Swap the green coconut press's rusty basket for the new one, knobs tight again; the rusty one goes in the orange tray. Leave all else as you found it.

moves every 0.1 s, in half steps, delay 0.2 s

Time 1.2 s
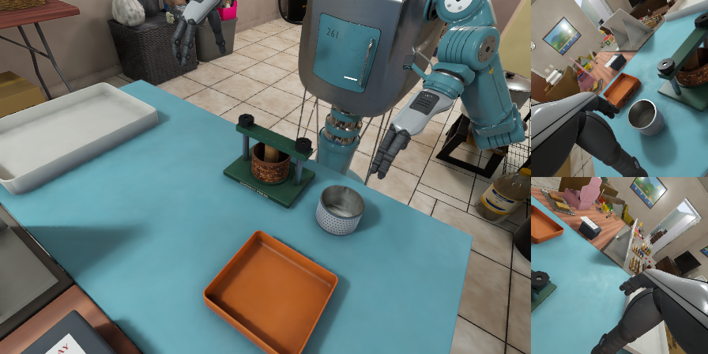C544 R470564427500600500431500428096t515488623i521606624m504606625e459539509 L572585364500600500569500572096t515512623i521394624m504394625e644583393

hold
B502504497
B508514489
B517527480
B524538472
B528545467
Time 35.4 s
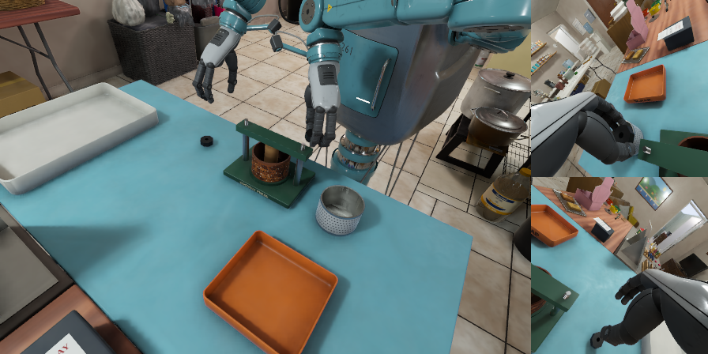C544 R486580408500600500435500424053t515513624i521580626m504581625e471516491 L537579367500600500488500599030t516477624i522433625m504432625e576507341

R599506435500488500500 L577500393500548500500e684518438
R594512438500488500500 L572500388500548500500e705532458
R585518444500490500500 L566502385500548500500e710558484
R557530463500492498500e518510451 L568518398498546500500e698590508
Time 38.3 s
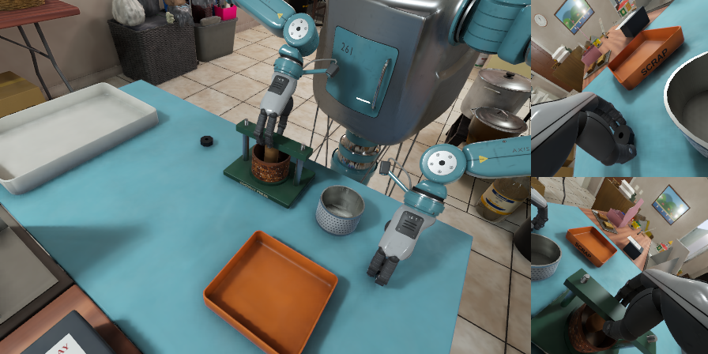C544 R514594388500600500445499417033t515522625i521570626m504570625e479525460 L568622325500600500554500584040t515482624i522427626m504427626e642537329

Rt500507498i500495498 Lm500497500
Rt501514496i500490497m500496498
Rt501519494i500485496m500493497
R500500500t501518495 L500484500
Rt501518495 L500456500
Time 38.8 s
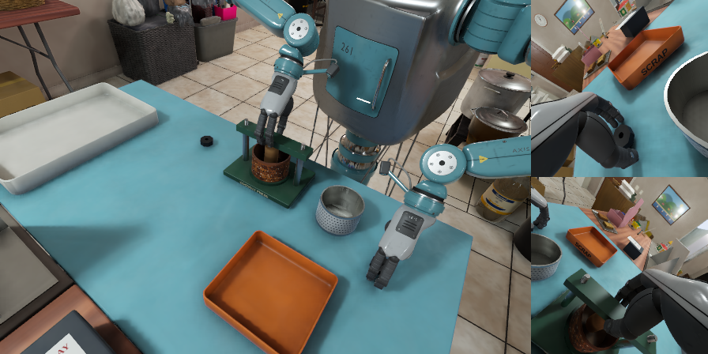C544 R514594388500600500445500417030t515524624i521569625m504569625e479525460 L568622325500600500554500584052t515487624i521420626m504420626e642537329

R500494500 L500422500
R500482500 L500392498
R500470500e502476502 L498376498
R500466500 L500372500
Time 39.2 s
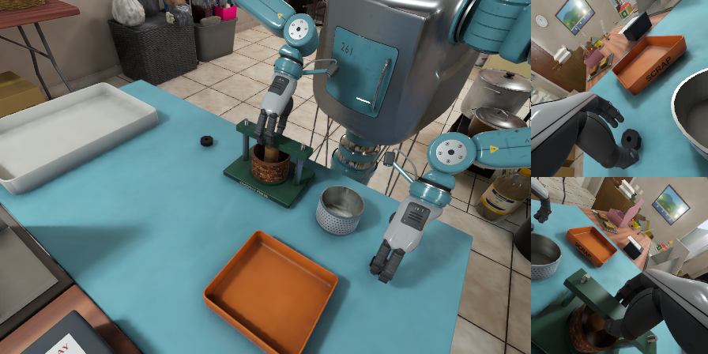C544 R514594388500600500445500417029t515525624i522568625m504569625e479524460 L568611325500600500554500584052t515487624i521420626m504420626e649533331

R500466500 L500388500
R500466500 L500416500
R500464500 L500448500
R500462500 L500478500
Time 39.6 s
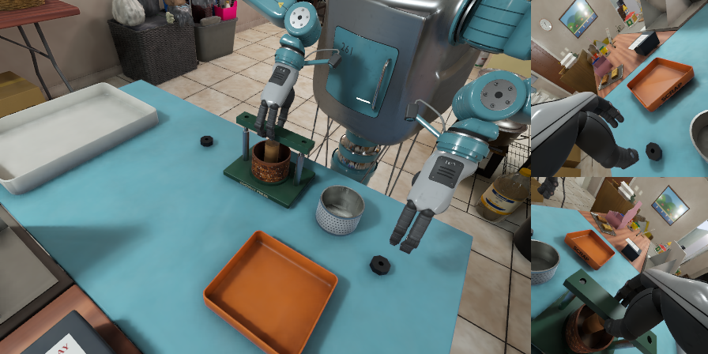C544 R514587388500600500445500417029t516525624i522568625m504569625e479519461 L567586324500600500554500584052t515487624i521420626m504420626e654530334

R500468500
R500482500
hold
hold
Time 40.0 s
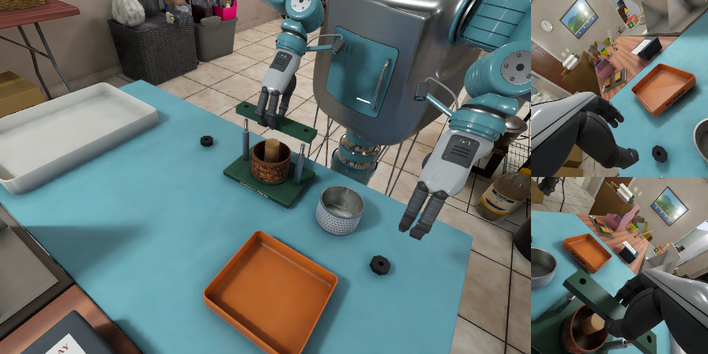C544 R514581388500600500445500417029t515524624i522568625m504569625e479516462 L568582324500600500554500584052t515487624i521420626m504420626e654530334

hold
R476496516e488492526 L480500518
R448494532e477492554 L457500540
R418492553e465494589 L432498564e406476458
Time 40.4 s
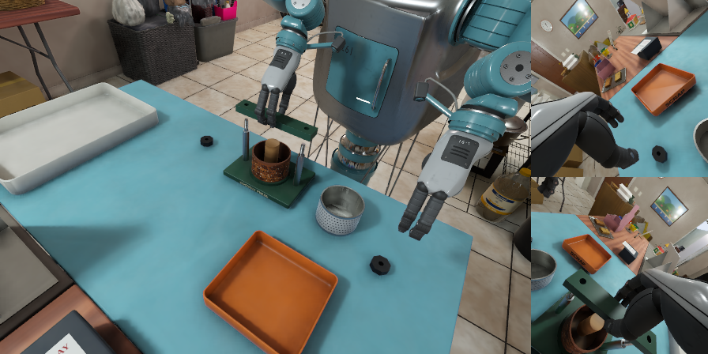C544 R513581389500600500445500417029t515524624i522568625m504569625e478516464 L566582325500600500554500584052t515487624i521420626m504420626e652530333

R401490565500500498500e465498613 L416500579e370470457
R391488574e470498625 L412498592500502500500e352470467
R391488576e482502625 L418500602e342476482
R391488574e492506621 L423500607e341482498
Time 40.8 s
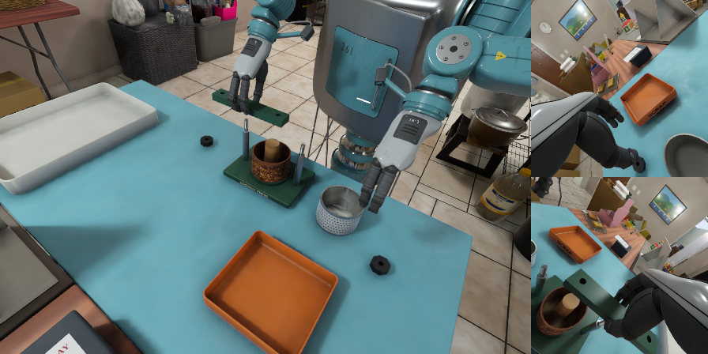C544 R496579400500600500445500417029t515524624i522568625m504569625e473515479 L553582338500600500554500584052t515487624i521420626m504420626e635526327

R389488573502500500500e501508613 L425500605e339486518
R389488573e509508604 L422500602e346490532
R391488574e514510593 L420500600e356496546
R393488572e516512581 L416500599e366500558
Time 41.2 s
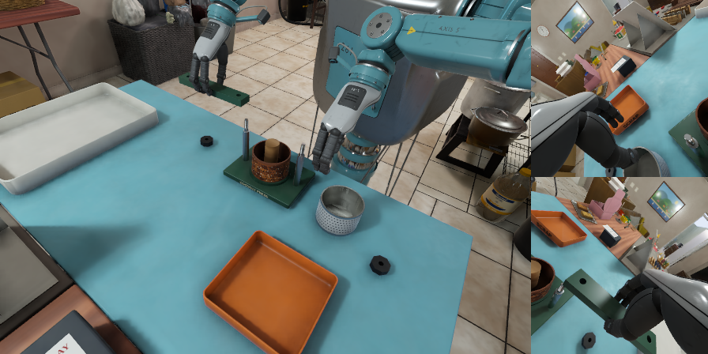C544 R471577418501600500445501416029t515524624i522568625m504569625e472517510 L535582363500600500554500584052t515487624i521420626m504420626e594521328

R398488567500500502500t502519495i499487497m501494498e517510565 L417502597e378504569
R419492555e513508546 L424518591e396514570
R443492537 L437532577e417524565
R472494519 L462546547e451530541
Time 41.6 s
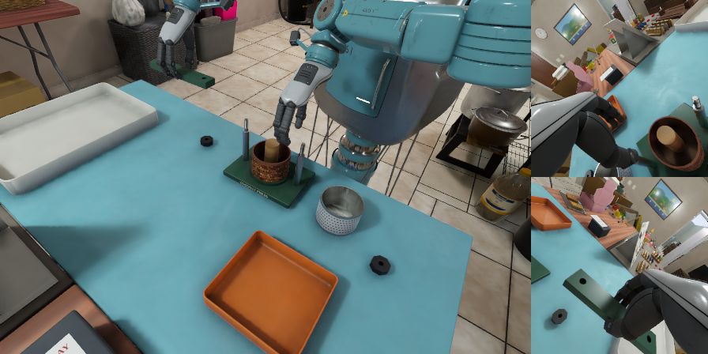C544 R450575432500600500445500417029t515524624i521568625m504569625e475519524 L518583383501600499554500584052t515487624i521420626m504420626e568522342

R491496504 L484546517e480528516
L498532502
R500498498
hold
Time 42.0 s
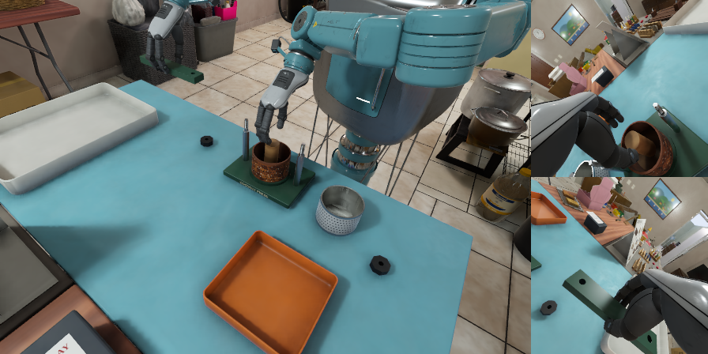C544 R447575434500600500445500416029t515524624i521568625m504569625e476520525 L513591389501600500554500584052t515487624i521420626m504420626e562527348

hold
hold
L502518500500502500500t500494500i500505500m500505500
L502536500
L502544500i500505500m500505500
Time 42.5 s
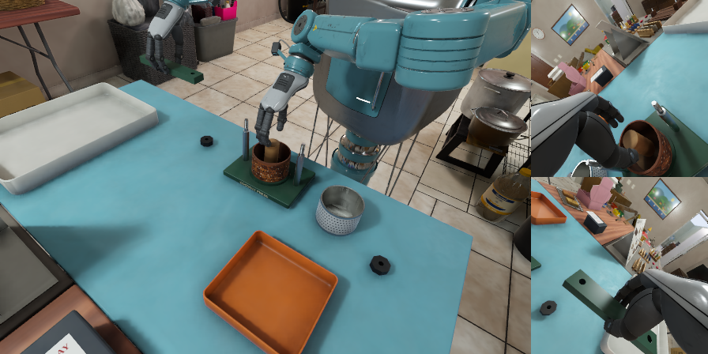C544 R446575434500600500445500417029t515524624i521568625m504569625e476519525 L513592389500600500555500584052t515487624i521420626m504420626e562528348

Rt503519495 L500540500t500496500i500505500m500505500
L500524500t500496500i500506500m500505500
Li500506500m500505500
Lt500496500i500506500m500506500
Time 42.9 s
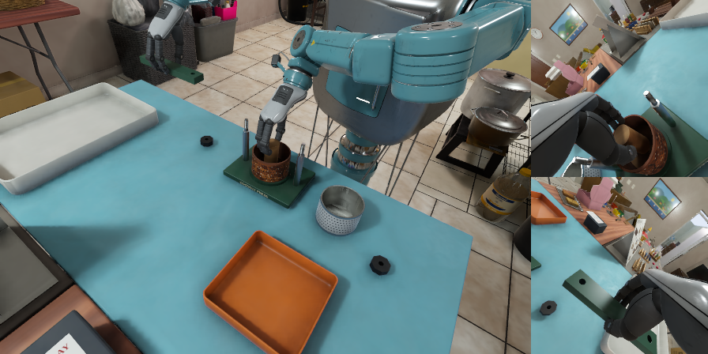C544 R447575434500600500445500417029t516524624i521568625m504569625e476519525 L513600389500600500555500583039t515480624i521426626m504426626e561533349

Lt500496500i500506500m500505500
Lt500496500i500506500m500506500
Lt500499500i500502500m500501500
Lt500492498i500505498m500502499
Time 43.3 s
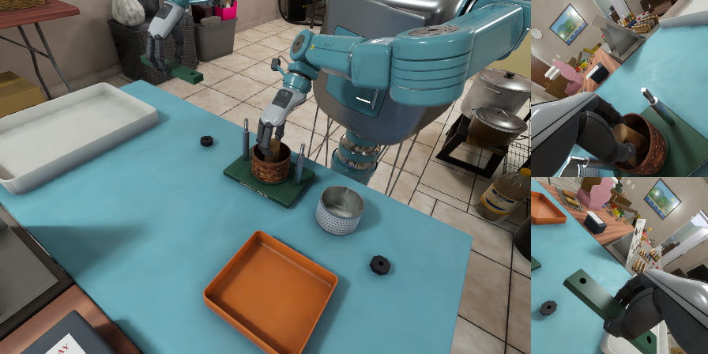C544 R447575434500600500445500417029t516524624i521568625m504569625e476519525 L513601389500600500555500583030t515477625i521433626m504432626e561533349

Lt501484496i500509497m500504498
Lt502479494i499513496m500506497
L500496500
L500482500t502480495i499514496m501508498
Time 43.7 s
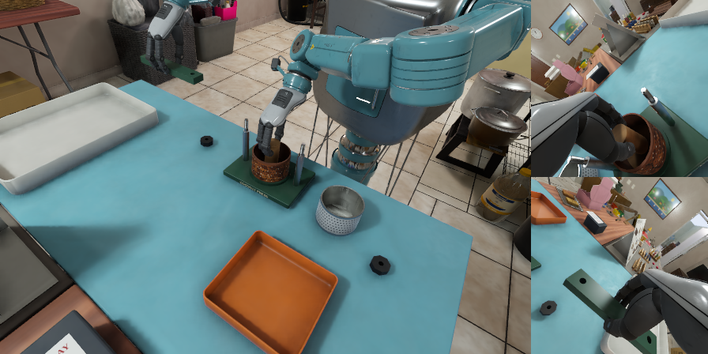C544 R447575434500600500445500417029t516524624i521568625m504569625e476519525 L513601389500600500555500583027t515476624i522434625m504433625e561533349

L500462500e503474495
L500442500t501481495e503460496
L500426500e505454497
L500416500e509436496
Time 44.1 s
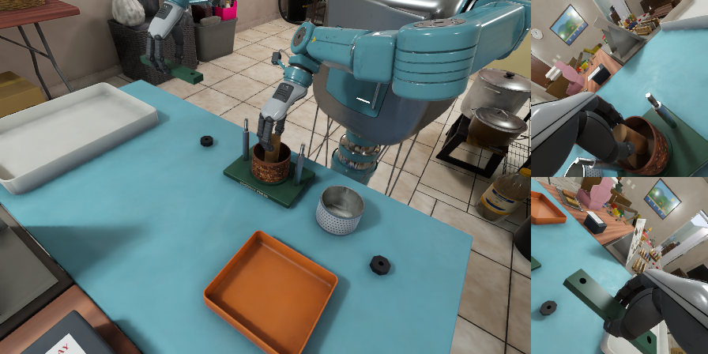C544 R447575434500600500445500417029t516524624i521568625m504569625e476520525 L513594389500600500555500583027t515476624i521435625m504434626e562529348

L502410498500498500500e513422498
L515400487500492500500e525406499
L534398472500486500500e542402492
L562424447500474500500e566412479
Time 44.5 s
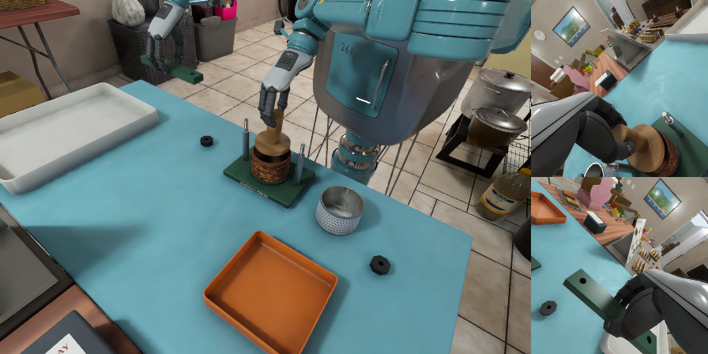C544 R446575434500600500445500417029t516524624i521568625m504569625e476520525 L514575388500600500553500585027t515476624i522435625m504434626e565513348

L584460427500462500500e577432471
L595488417500456498500e585454462
L597504416500456498500e584484458
L592530419500458498500e577496463
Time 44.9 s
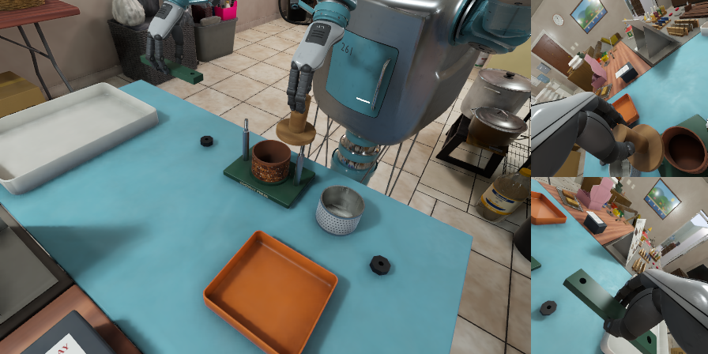C544 R447575434500600500445500416029t516524624i521568625m504569625e476519525 L530564374499600500532500595027t515476624i522435625m504434626e580498342

L587552424500460498500e568506467
L572574437498466500500e543528470
L555588452498474500500
L532580472498484498500
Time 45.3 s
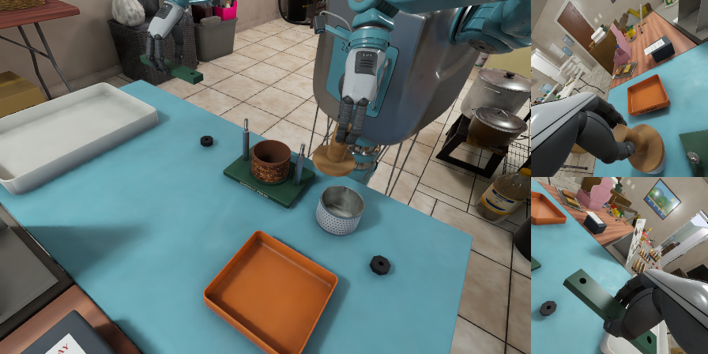C544 R447575434500600500445500417029t516524624i521568625m504569625e476519525 L547574359499600500505500600026t515476624i522435625m504434626e594501334

L517560487
L507532495500498500500e497528493
Le503516495
L500500500
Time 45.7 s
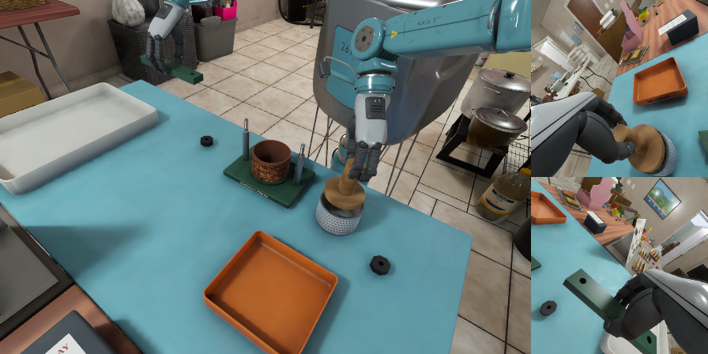C544 R446575434500600500445500417029t516524624i521568625m504569625e476519525 L552587355500600500497500600026t515476624i522435625m504434626e594509331

Lt502480495i499513496m500508497
hold
hold
L498512498498500498500
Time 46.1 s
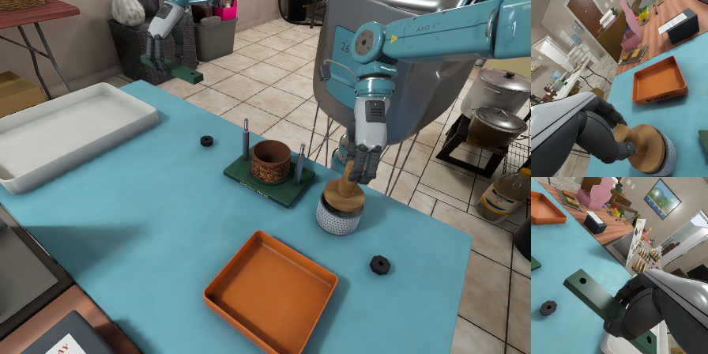C544 R446575434500600500445500417029t516524624i521568625m504569625e476519525 L552587355500600500497500600026t515476624i522435625m504434626e594510331

L499524496499500496500
L498534498
L500540500
L500552500
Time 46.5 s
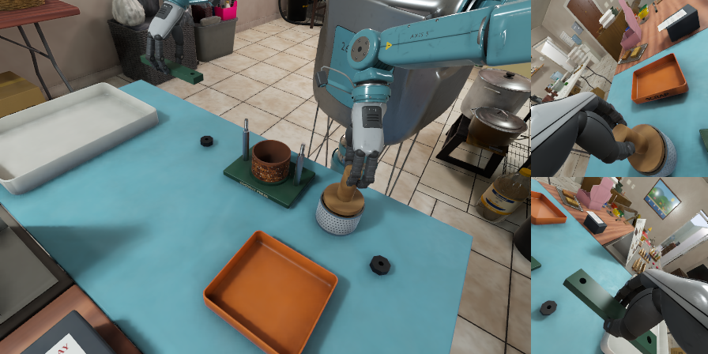C544 R446575434500600500445500417029t516524624i521568625m504569625e476519525 L551591354502600500497500600026t515476624i522435625m504434626e593511331

L500560500
L500554500
L500538500e485520503
L502520500
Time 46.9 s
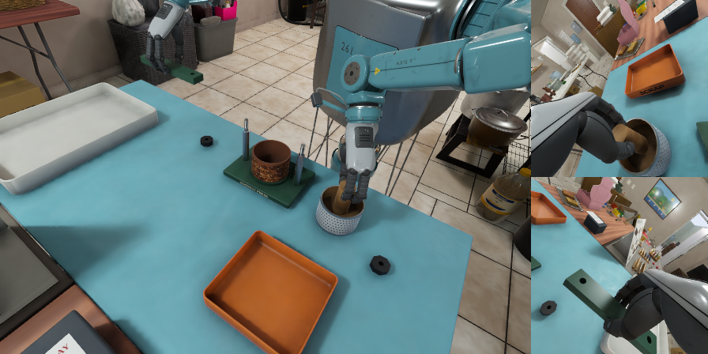C544 R446575434500600500445500417029t516524624i521568625m504569625e476519525 L551603354502600500497500600026t515476624i522435625m504434626e588520331

hold
hold
hold
hold
Lt501490498i499506499m500504499
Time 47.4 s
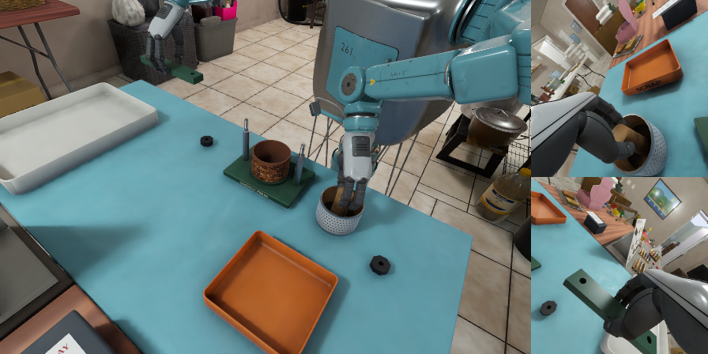C544 R447575434500600500445500417029t516524624i521568625m504569625e476520525 L551605354502600500497500600026t515476624i522435625m504434626e587521331

Lt501500500i500501500m500501500
Lt500501500i500499500m500499500
Lt500501500i500499500m500498500
Lt500501500i500498500m500497500
Lt500502500i500497500m500497500
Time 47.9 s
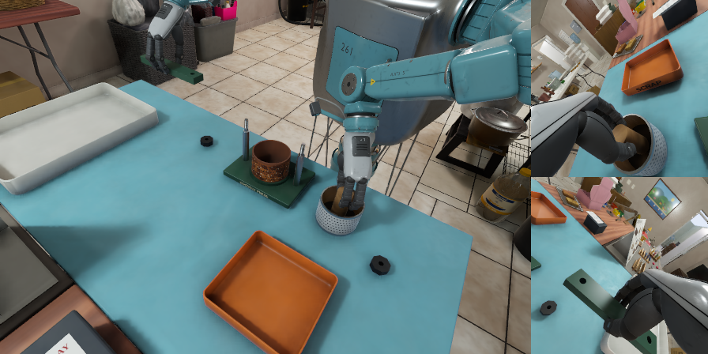C544 R447575434500600500445500417029t516524624i521568625m504569625e476520525 L551605354502600500497500600031t516478625i521433626m504432626e587521331

Lt499507500i500491500m500492500
Lt499506500
Lt500503500
Lt500499500
hold
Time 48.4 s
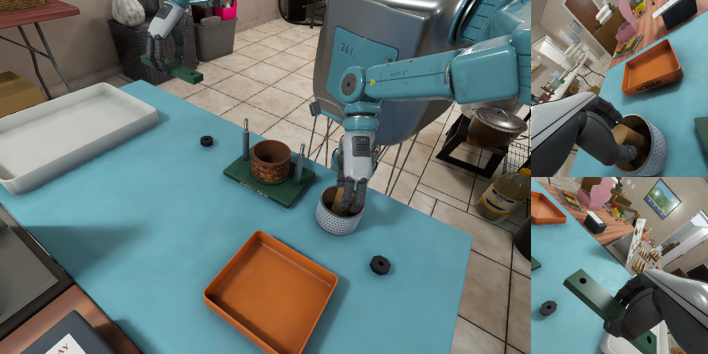C544 R447575434500600500445500417029t516524624i521568625m504569625e476520525 L551605354502600500497500600044t515484625i521425626m503425626e587521331

Lt500499500
L500486500
L500462500i500501500
L498430502
L495402503500502500500e525436505
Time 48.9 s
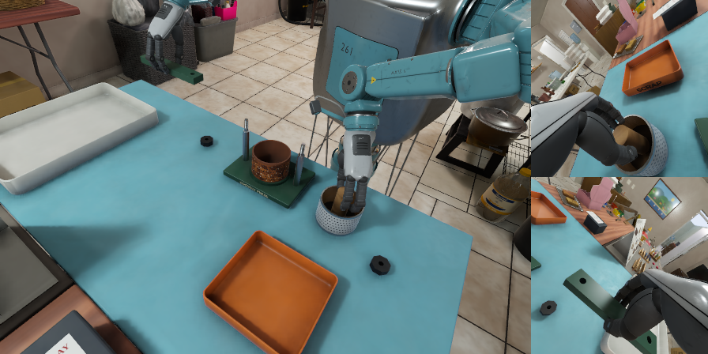C544 R446575434500600500445500417029t516524624i521568625m504569625e476520525 L551602354502600500497500600044t515482625i521424626m503424626e589519331

L473402513505510497500
L438426532509524496500
L409458547514536493500
L393484556518540493500
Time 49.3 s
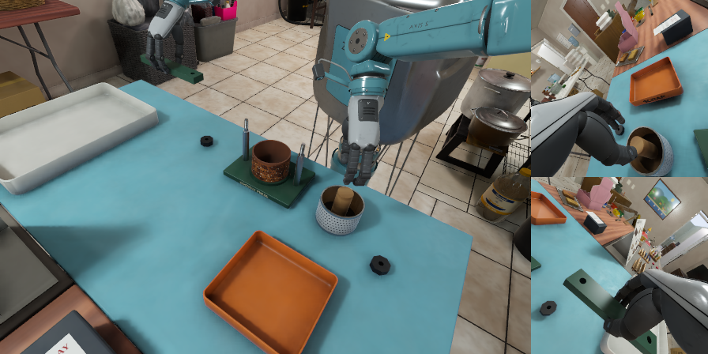C544 R447575434500600500445500417029t516524624i521568625m504569625e476519525 L545584357503600502505497600043t515482625i521424626m503424626e590508333

Rt501519495i499486496 L390496557519542496500e439502530
L390500557521544498500e440508533
L393506556520542500500
L397518552520538500500
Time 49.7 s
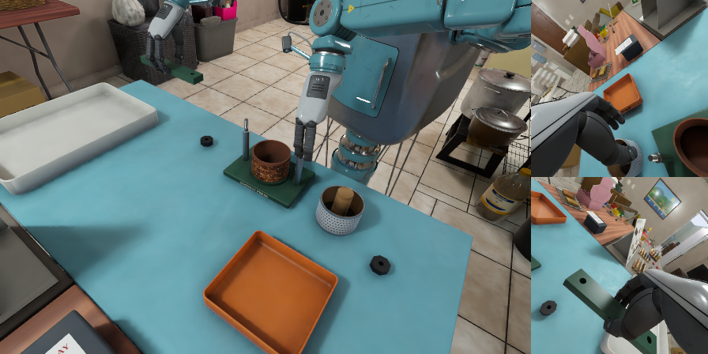C544 R447575434500600500445500417029t516524624i521568625m504569625e476519525 L523582370511599513534484593043t515482625i521424626m503424626e578508339

L420542541516530501500
L454568523508518502500
L484578507e481544504
L498570502e487532503
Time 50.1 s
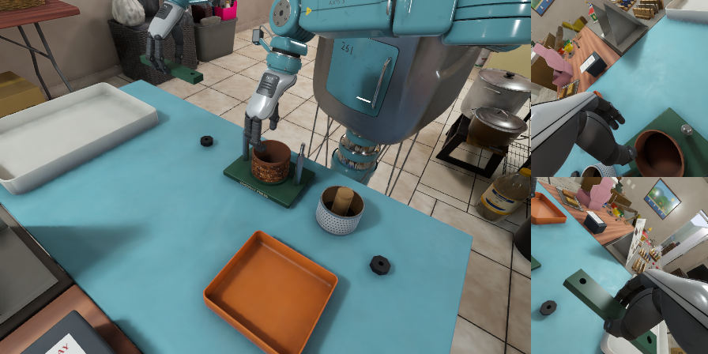C544 R446575434500600500445500417029t516524624i521568625m504569625e476519525 L507589379515597521553474581043t515482625i521424626m503424626e568516344

L500546500
L500522500
hold
hold
